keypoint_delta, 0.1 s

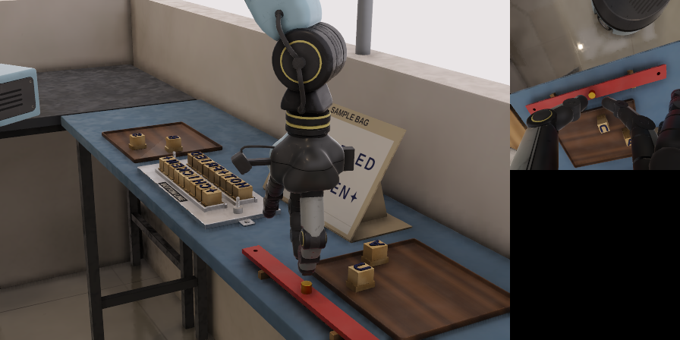R 70 454 965, -1 100 0, -13 0 99, 24, tips 0 -25 176, 30 125 157, 0 22 178, -30 125 157. Camera 535, 0 33 95, 100 0 0

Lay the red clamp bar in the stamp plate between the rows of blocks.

R503510493502501501501501500t500500500i500500500m500501500r500500500
